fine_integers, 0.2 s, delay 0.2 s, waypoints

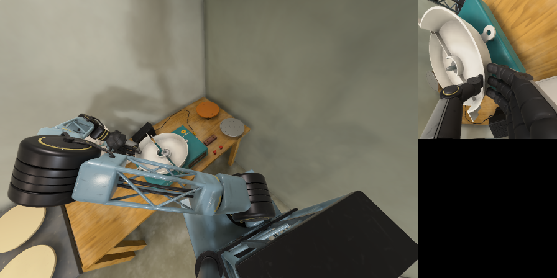R 575 403 905, -19 -46 -87, 28 82 -49, 0, tips 0 -14 176, 30 6 178, 0 9 178, -30 7 177. Camera 8 174 1627, 54 -23 -81, -40 -92 0
57479,40340,90471,-4937,-28847,7546,0,0,-1387,17609,3034,595,17755,0,908,17786,-3035,667,17652

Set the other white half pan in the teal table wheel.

57437,40349,90367,-4896,-28808,7678,6,0,1007,16313,3034,-604,17157,0,-407,17272,-3034,-54,17348
